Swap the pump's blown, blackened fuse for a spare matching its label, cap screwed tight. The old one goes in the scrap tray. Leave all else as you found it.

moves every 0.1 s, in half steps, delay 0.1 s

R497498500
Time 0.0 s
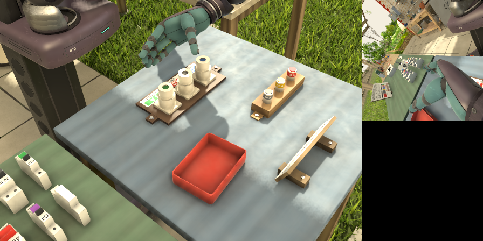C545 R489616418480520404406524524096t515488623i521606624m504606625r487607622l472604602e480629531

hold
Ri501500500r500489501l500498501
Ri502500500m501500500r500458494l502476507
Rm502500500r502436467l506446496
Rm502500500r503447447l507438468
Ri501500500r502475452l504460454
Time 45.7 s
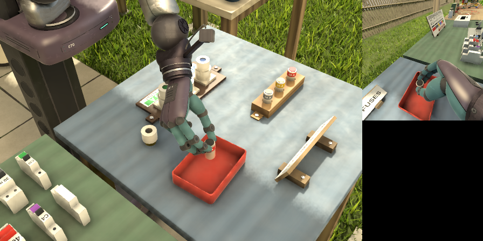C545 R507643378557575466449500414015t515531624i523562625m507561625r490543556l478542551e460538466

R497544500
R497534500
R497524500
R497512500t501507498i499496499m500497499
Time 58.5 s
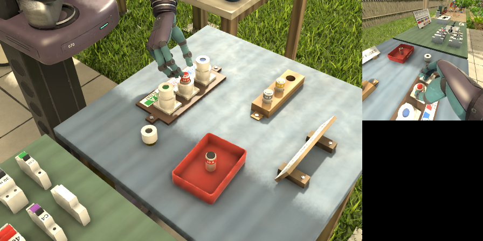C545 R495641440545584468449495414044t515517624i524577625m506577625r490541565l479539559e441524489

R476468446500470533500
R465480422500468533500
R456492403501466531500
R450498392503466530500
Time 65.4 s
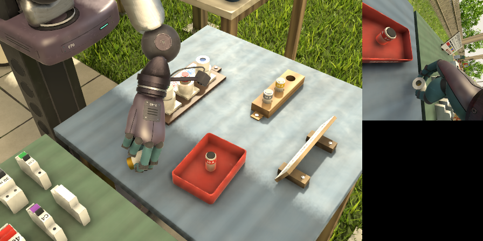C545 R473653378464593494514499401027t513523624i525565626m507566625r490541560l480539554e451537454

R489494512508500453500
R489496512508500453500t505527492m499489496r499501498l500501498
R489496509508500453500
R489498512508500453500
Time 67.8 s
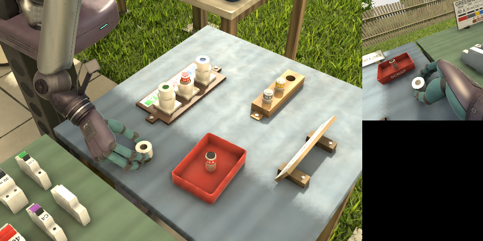C545 R472657386574567510514499401039t516518624i525572626m507572625r490542556l478541551e452547438

Rt499495500i499508499r500498507l501498506
Ri499501500l500499504
Rr500500504l500500503
Rt500502500r500500502l500500502
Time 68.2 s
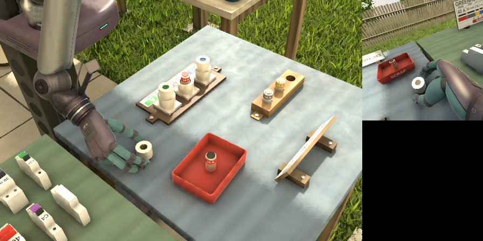C545 R472657386574567510514499401053t515512624i524580625m507581625r490541564l478540557e452547439

Rr500500502
hold
Rr500500502l500500501
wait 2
R500498503499500504500t500502500i500499500m500499500l501499501
R500494503498500511500t500507500i500497500m500497500r500500498l501500499
R503490503495500523500t500503500i500499500m500499500r500499500l501500500
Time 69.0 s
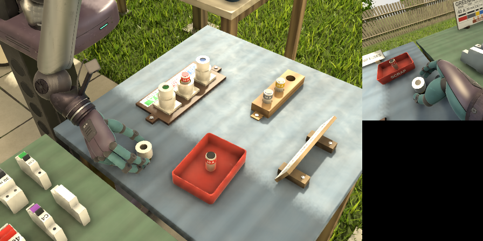C545 R472657386573567510514499401052t515513624i524580625m507581625r490541566l478539559e452547439

R504484501494500533500t500499500
R504482501495500538500r500500501
R506480503494500543500
R506480503494500543500
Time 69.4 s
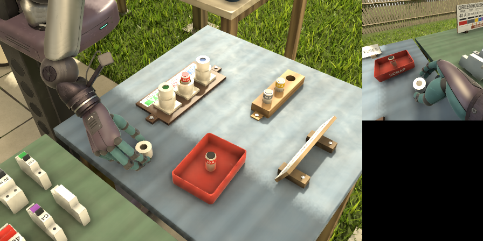C545 R472655386559581508515499401049t515515624i524579625m507579625r490540566l479539559e453539451

R506480503492500544500
R506482503492500544500
R504482501492500544500
R507484501495500544500
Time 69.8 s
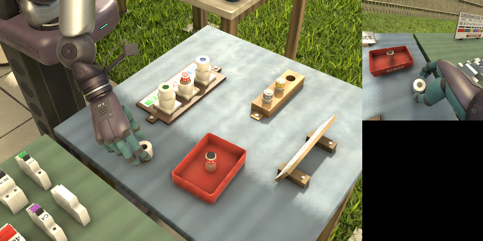C545 R472653387535594505515499401050t515514624i524579625m507579625r490540566l479539559e452534463

R507484501494500543500
R506484500493500540500
R503484500493500534500
R501486499496502526500
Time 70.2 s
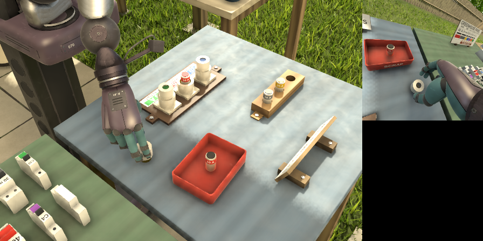C545 R473651387510599502515500401050t515514624i524579625m507579625r490540566l479539559e445529465

R500492500497500519500
hold
R500498503
hold
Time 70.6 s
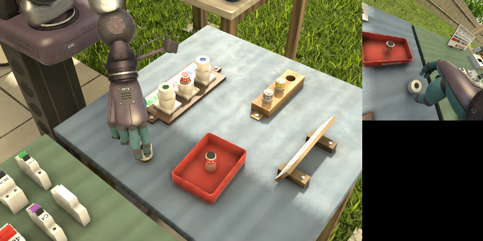C545 R473649387500600500515500401050t515514624i524579625m507579625r490540566l479539559e442528463

hold
hold
R499506501t500501500
R500512503t500507500i500497500m500498500r500500499
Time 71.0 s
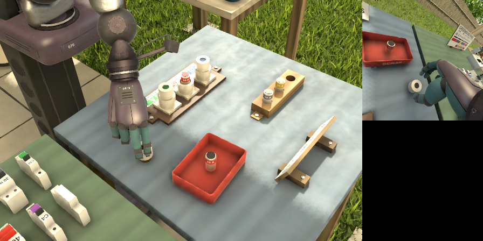C545 R473649387500600500515500401050t515514624i524579625m507579625r490540566l479539559e442528463

R499526504t500502500i500498500m500497500r499500500
R500534503t500507500i500496500r500500499
R499534501t500503500i500496500m500496500r500500501
R499526501t500504500i500495500m500496500r500500501
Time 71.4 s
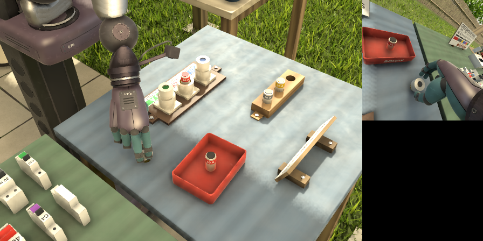C545 R473654387500600500515500401042t515519624i524576625m507577625r490540566l479539559e447531464

R497514500t500503500i500495500m500496500r500500501
Rt500504500i500495500m500496500r500500499
Ri500495500m500496500r500500499
Rt500504500i500495500m500496500
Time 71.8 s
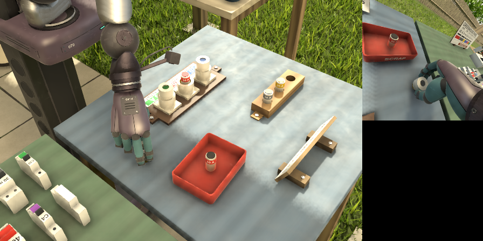C545 R473657387500600500515500401032t515523624i524570625m507572625r490540566l479539559e455535466

Rt500499500i500499500m500496500
Ri500501500m500496501
R499494501t500503499i500498499m499500500
R499484501t501514497i499493498m500497498r500500499l500500499
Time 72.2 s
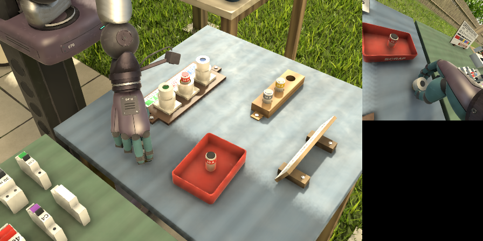C545 R473657387500600500515500401031t515522625i524569626m507568626r490540566l479539559e455535466

R497468500500490500500t502522495i499489498m500493497r500500497l500500497
R497450500500480500500t501516497i499492499m500494498
R497438500501470499500t502516496i499490498m500493498r500500497
R497432500501462499500t502517495i498489497m499492497r500500497l501501498e371460469
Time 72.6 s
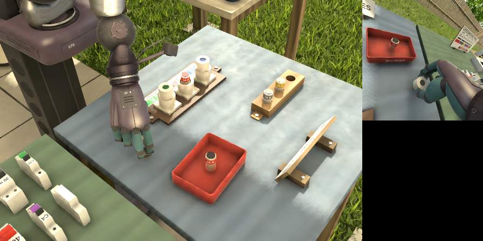C545 R473649387500600500525500403027t514526624i524568626m506568625r490540563l479540556e440528461

R497434503500460500500t503518495i498488497l501501498
R502438507500458500500t503521494i498487497m499491497r500500497l501501498
R507446520500460500500t503517496i498489497m500493498r500500497l500500498
R515454538499460499500t503519494i498488496m500492497l500500498
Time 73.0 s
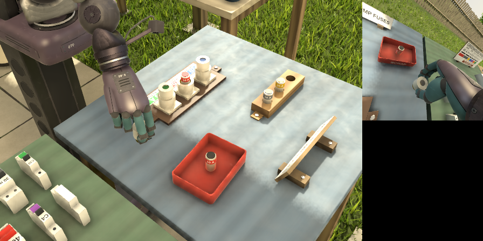C545 R474640388500600500544501410027t514526624i524568626m506568625r490540560l479541554e423524459

R524468563499462499500t503517495i498489497m500493498r500501497l500500498
R534482585500462500500l500501498
R539494597500464500500m500494498
R542498603500466500500r499501499
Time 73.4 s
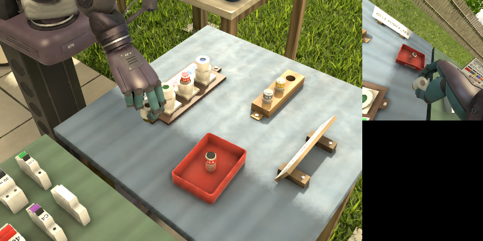C545 R479634401500600500566500425027t515526624i523568626m506567625r490541557l479541552e410521461

R543500604501468499500t502520494i499488496m500492497
R543500604501468499500t502517496i499489497m500494498r499501499
R543500604501466499500r500502499
R542500606500466500500t502518495m500493497
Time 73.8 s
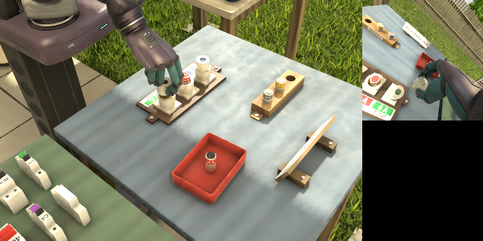C545 R486634417500600499578500437027t514526624i524568625m506567625r490542556l478541551e409520464

R540502601501466501500t502517495
R537504596501466501500m500494498
R531508579501464499500e494508468
R523514558501462499500
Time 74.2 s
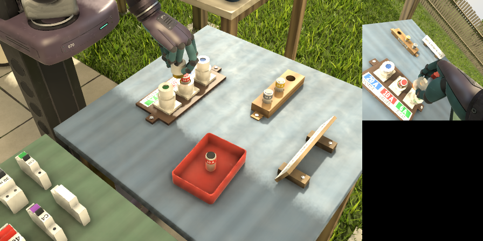C545 R494635436499600499591500458027t514525624i524568625m506567625r490543556l478541551e409520464

R512516535501464499500t503519495m500493497
R505516515501470499500t503517496m500494498
R502510504501480499500
hold
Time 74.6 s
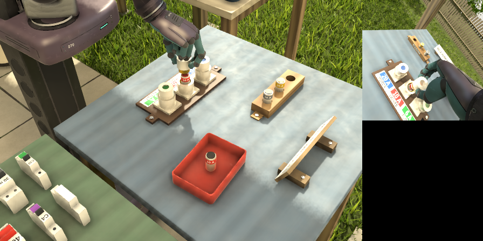C545 R496638440500600500597500475027t514525624i524568625m506567625r490543556l478541551e406524453

hold
hold
R499502501
R499504501
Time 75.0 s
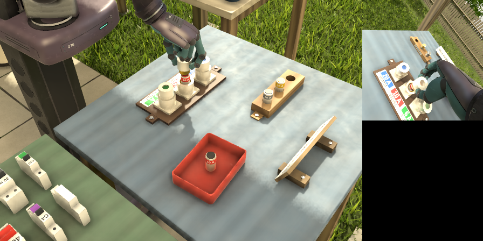C545 R496638440500600500597500477027t514525624i524568625m506567625r490543556l478541551e406525451

R497510500
R497516500
R497524500
R499526501
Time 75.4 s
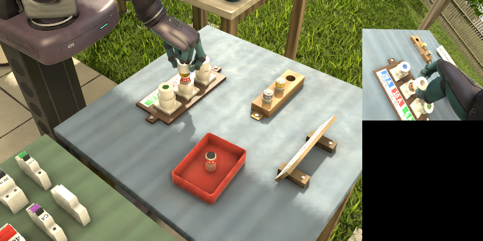C545 R496641440500600500597500477027t514525624i524568625m506567625r490543556l478541551e409524452

R499528501499500501500
R499524501
R497518500
R497510500
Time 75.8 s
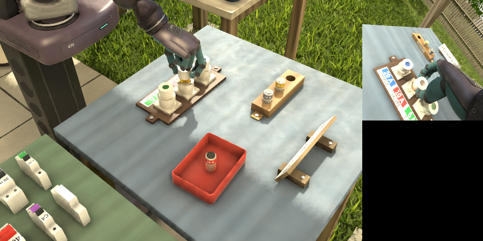C545 R496646440499600500597501477027t514525624i524568625m506567625r490543556l478541551e417523456

R497504500
Rt503520495i498488497m500493498
Rt504523493i498487496m500491497
R497502500500500500500t504525492i498486496m500490496
hold
